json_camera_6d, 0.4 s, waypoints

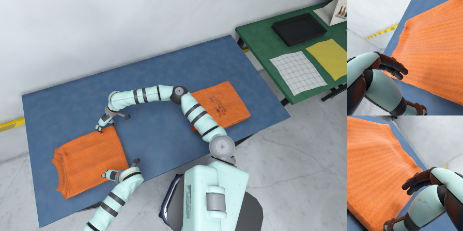R -353 65 973, -14 46 88, -79 49 -38, 59, tips 12 4 104, 18 75 105, 4 75 106. L -277 287 870, -13 41 90, 98 18 6, 59, tips 12 -4 104, 18 -75 105, 3 -75 105. Base. Camera 1821, 6 -41 -91
{"right": {"position": [-0.353, 0.065, 0.973], "rotation": [0.602, 0.742, -0.293, -0.786, 0.486, -0.383], "gripper": 0.059, "thumb": [0.012, 0.004, 0.104], "index": [0.018, 0.075, 0.105], "middle": [0.004, 0.075, 0.106]}, "left": {"position": [-0.277, 0.287, 0.870], "rotation": [0.137, -0.894, 0.427, 0.983, 0.177, 0.057], "gripper": 0.059, "thumb": [0.012, -0.004, 0.104], "index": [0.018, -0.075, 0.105], "middle": [0.003, -0.075, 0.105]}, "base": [0.000, 0.000, 0.000]}

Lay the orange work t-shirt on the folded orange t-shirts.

{"right": {"position": [-0.348, 0.064, 0.995], "rotation": [0.579, 0.757, -0.303, -0.805, 0.473, -0.357], "gripper": 0.061, "thumb": [0.012, 0.002, 0.104], "index": [0.018, 0.077, 0.105], "middle": [0.004, 0.076, 0.106]}, "left": {"position": [-0.254, 0.250, 0.917], "rotation": [-0.226, -0.894, 0.387, 0.963, -0.146, 0.225], "gripper": 0.062, "thumb": [0.012, -0.002, 0.104], "index": [0.018, -0.077, 0.105], "middle": [0.003, -0.077, 0.105]}, "base": [0.000, 0.000, 0.000]}
